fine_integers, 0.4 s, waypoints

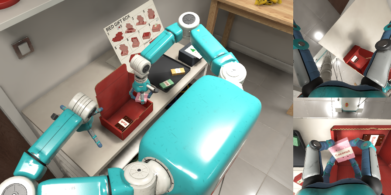R 384 -112 991, 0 0 -100, 70 72 0, 55, tips 0 -33 122, 32 0 123, 0 35 123, -31 0 123. L 385 238 1123, 37 1 -93, 93 1 37, 126, tips 0 105 99, 104 0 100, 0 -104 100, -104 0 100. Base. Camera -148 447 1901, 43 -48 -76, -76 -65 -2
38415,-11164,99060,-11776,-29105,-66,5479,0,-3335,12240,3176,0,12271,0,3484,12290,-3092,0,12282,38509,23804,112336,20039,20285,3947,12610,0,10481,9912,10401,0,10027,0,-10385,10046,-10393,0,10035,0,0,0

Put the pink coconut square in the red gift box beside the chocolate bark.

39521,-7760,93906,-11784,-29109,-137,4018,0,-2421,12004,1757,0,11814,0,2068,11920,-1633,0,11833,38510,23795,112328,20039,20283,3943,12610,0,10496,9903,10551,0,9853,0,-10495,9857,-10509,0,9851,-2,1,-2
